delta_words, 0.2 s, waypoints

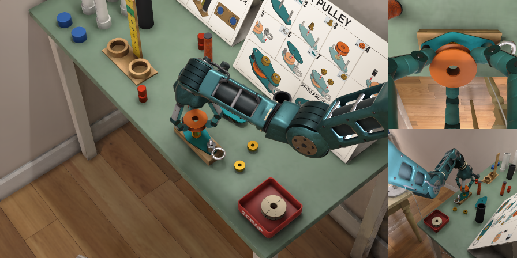R -33 1230 961, 0 100 0, 15 0 -99, 49, tips 0 -32 152, 29 17 152, -28 16 152. Base. Camera 1316, -2 80 60, 100 3 0

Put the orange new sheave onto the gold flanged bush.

R down 4 tipaway 0 close 15t500507498i491494497m510495497 B500500500
